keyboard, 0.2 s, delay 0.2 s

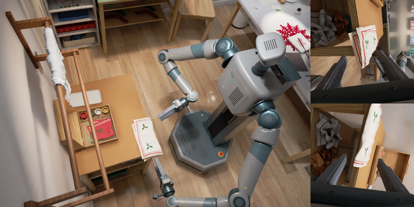R 219 1414 640, -79 38 -48, -32 -93 -19, 79. L 190 1419 324, -31 34 89, -11 -94 33, 80. Base. Camera 1448, 11 88 46, 99 -13 0

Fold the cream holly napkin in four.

L> a2 f4 w3 i1
